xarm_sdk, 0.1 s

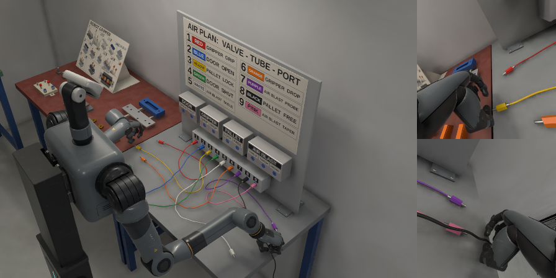R 539 -428 3, -3 -7 -100, 82 -57 1, 5, tips 17 32 108, 25 62 109, 6 44 75, -13 40 67. L 450 436 48, 1 -1 -100, -89 -46 0, 9, tips 17 -28 107, 26 -64 109, 6 -44 75, -13 -40 67. Base. Camera -334 -1164 1485, 47 61 -63, 79 -61 0
right.set_servo_cartesian([539.0, -427.9, 3.4, 179.3, 4.3, 55.0])
right.set_gripper_position(43)
right.move_thumb(17.0, 31.5, 107.8)
right.move_index(25.3, 62.0, 108.9)
right.move_middle(5.6, 43.9, 75.2)
right.move_ring(-13.1, 40.1, 67.0)
left.set_servo_cartesian([449.5, 435.8, 47.9, -179.9, -0.9, -62.5])
left.set_gripper_position(79)
left.move_thumb(17.0, -28.4, 107.1)
left.move_index(25.5, -64.1, 109.0)
left.move_middle(5.6, -43.6, 74.8)
left.move_ring(-13.1, -40.2, 66.6)
base.move(0.0, 0.0, 0.0)

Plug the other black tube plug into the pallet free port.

right.set_servo_cartesian([539.1, -427.9, -3.7, 179.2, 4.2, 55.0])
right.set_gripper_position(48)
right.move_thumb(16.8, 31.1, 108.0)
right.move_index(25.3, 62.4, 109.0)
right.move_middle(5.6, 43.9, 75.4)
right.move_ring(-13.1, 40.1, 67.2)
left.set_servo_cartesian([449.3, 435.8, 48.0, -179.9, -0.9, -62.5])
left.move_thumb(16.8, -28.1, 107.4)
left.move_index(25.7, -63.6, 108.5)
left.move_middle(5.6, -43.7, 74.4)
left.move_ring(-13.2, -40.2, 66.2)
base.move(0.3, 0.0, 0.0)
